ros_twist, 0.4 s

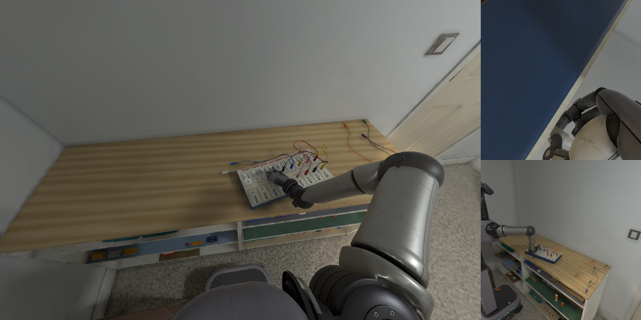R 514 -226 62, 89 -28 -35, 30 95 0, 1, tips 13 29 90, 15 47 92, 6 38 53, -8 36 47. Base. Head -8 52. Camera 124 -11 672, 61 -9 -79, -14 -99 0

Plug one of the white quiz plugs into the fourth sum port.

twist: {linear: {x: 0.000, y: -0.001, z: -0.008}, angular: {x: 0.00, y: 0.00, z: 0.00}}
gripper: {position: 0.001}
thumb: {thumb_x: 0.000, thumb_y: 0.000, thumb_z: 0.000}
index: {index_x: 0.000, index_y: 0.000, index_z: 0.000}
middle: {middle_x: 0.000, middle_y: 0.000, middle_z: 0.000}
ring: {ring_x: 0.000, ring_y: 0.000, ring_z: 0.000}
cmd_vel: {linear: {x: 0.000, y: 0.000}, angular: {z: 0.000}}
head: {pan: 0.00, tilt: 0.00}
